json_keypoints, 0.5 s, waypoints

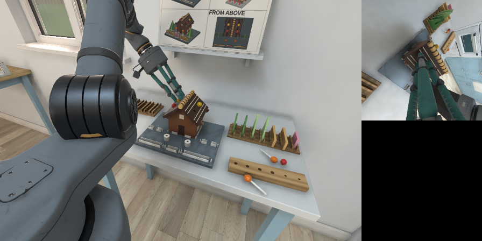R 609 16 956, -1 -64 -77, 16 -76 63, 27. Base. Camera 48 -207 1248, 77 29 -56, 36 -93 1
{"arm": {"points": [610.5, 92.9, 1048.0, 605.1, 33.6, 941.2, 612.6, -1.8, 970.6]}, "base": [0.0, 0.0, 0.000]}

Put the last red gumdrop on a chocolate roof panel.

{"arm": {"points": [607.3, 68.5, 1125.3, 600.1, 22.2, 1011.9, 599.0, -20.4, 1041.1]}, "base": [0.0, -0.1, 0.000]}
